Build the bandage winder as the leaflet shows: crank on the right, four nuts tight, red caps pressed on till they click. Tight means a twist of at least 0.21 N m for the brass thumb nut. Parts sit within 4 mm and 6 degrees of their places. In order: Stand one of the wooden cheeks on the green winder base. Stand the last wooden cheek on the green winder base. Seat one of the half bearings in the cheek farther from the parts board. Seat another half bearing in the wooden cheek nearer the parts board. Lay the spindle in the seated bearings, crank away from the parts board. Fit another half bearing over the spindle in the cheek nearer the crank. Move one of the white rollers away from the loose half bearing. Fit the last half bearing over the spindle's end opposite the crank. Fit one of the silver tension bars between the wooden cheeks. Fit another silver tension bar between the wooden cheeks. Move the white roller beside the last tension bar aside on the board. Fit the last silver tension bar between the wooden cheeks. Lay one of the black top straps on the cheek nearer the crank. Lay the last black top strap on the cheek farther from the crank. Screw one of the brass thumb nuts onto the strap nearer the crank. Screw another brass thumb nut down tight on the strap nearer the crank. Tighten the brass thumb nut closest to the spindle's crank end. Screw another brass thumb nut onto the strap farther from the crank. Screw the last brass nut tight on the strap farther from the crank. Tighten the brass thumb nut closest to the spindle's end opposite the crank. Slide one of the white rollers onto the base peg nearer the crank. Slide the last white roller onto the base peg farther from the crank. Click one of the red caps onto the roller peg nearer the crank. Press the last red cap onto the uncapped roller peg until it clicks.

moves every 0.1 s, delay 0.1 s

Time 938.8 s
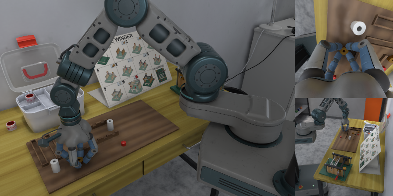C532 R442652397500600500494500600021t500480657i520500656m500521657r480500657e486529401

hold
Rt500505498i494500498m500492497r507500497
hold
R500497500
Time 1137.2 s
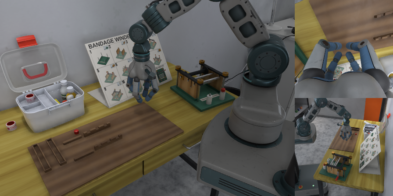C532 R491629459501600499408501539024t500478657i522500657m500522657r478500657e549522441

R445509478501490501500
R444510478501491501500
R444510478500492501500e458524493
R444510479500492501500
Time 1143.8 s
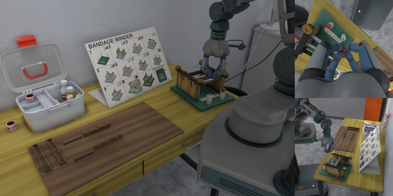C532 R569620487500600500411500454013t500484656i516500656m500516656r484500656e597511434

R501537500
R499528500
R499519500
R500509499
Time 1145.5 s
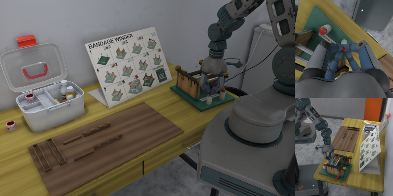C532 R569636487500600500411500454013t500484656i516500656m500516656r484500656e592517444

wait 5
R500502499500501500500
R500503499
R500504499
R499503500
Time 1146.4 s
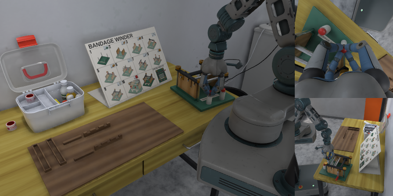C532 R569637486500600500411500455013t500484656i516500656m500516656r484500656e591517445

R499502500
hold
hold
R500501500t500508496i489501494m500488494r511501494
R500503500t500512493i482501490m500482490r518501490
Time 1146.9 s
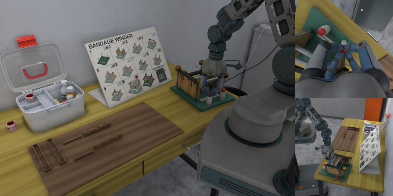C532 R569638486500600500411500455013t500484656i516500656m500516656r484500656e591518445

R500504500i481501490m500481490r519501490
R500503500t500512494i481501490r519501490
R500503500i482501490m500481489r519501490
R500504500
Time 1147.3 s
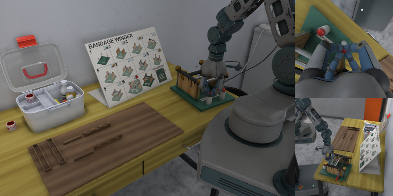C532 R569639486500600500411500455012t500484655i515500656m500515656r484500656e591518446

R500505500
R500506500499500499500
hold
R500506499
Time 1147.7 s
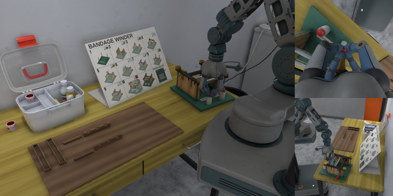C532 R569640487500600500411500455012t500484656i515500656m500515656r485500656e590518447

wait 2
R500504500
R500502500
R500500499
R500499499
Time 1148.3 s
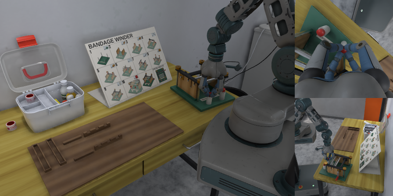C532 R569640487500600500411500455012t500484656i516500656m500515656r485500656e590518447

R500499500
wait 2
Rt500506497i490500495m500491495r510500495
Rt500499500i499500500m500499500r499500500
Rt500498500i502500500m500502500r498500500
Rt500497500i503500500m500503500r497500500
hold
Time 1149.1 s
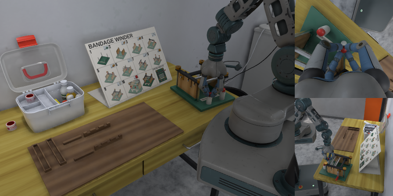C532 R569639486500600499411500455016t500482656i517500656m500517656r482500657e590518447

hold
Ri502500500m500502500r498500500
Rt500498501i502500501m500503501r497500501
Ri503500501
Rt500498501m500502501
Rm500502501
R500494499t500487500i513500500m500513500r487500500
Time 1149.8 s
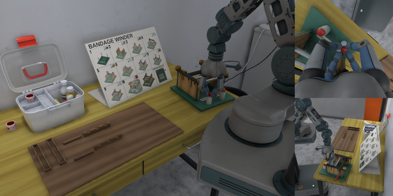C532 R569639486500600499411500455024t500479657i522500657m500521657r478500657e590518447

R500485499t500478500i524500500m500525500r475500500e507496488
R501475497t500473500i528500500m500527500r472500500
R503468494i520500500m500520500
R506461489
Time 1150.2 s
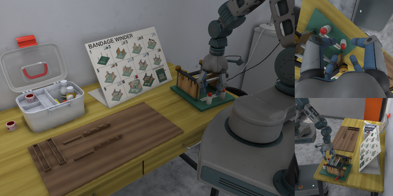C532 R570631485500600500411500455072t500454657i545500658m500545658r455500658e593516442

R510454482
R512453479r499500500
R511459481
R508469486
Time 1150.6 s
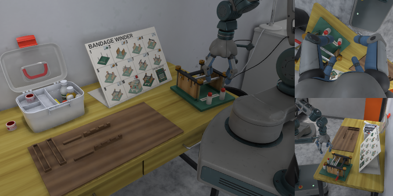C532 R574613478500600500411500455083t500449657i551500657m500551657r449500657e601509427

R506479490
R503487494
hold
hold
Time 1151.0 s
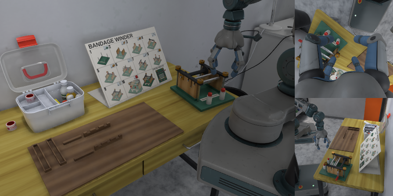C532 R576604474500600500411500455084t500449657i551500657m500551657r449500658e606507418

hold
R500500500
hold
hold
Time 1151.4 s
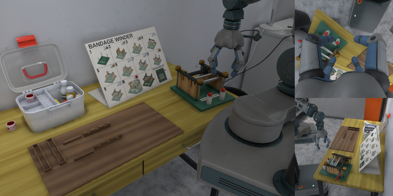C532 R576604474500600499411500455084t500449657i551500657m500551657r449500658e606507418

hold
hold
hold
hold
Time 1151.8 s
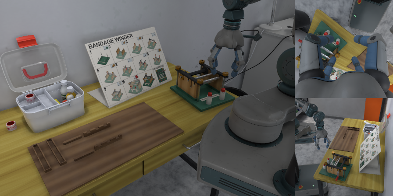C532 R576604474500600499411500455084t500449657i551500657m500551657r449500658e606507418

hold
hold
hold
hold
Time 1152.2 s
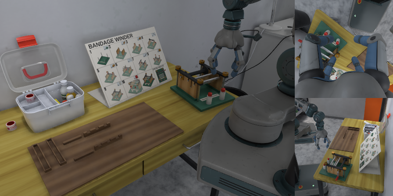C532 R576604474500600499411500455084t500449657i551500657m500551657r449500658e606507418

done
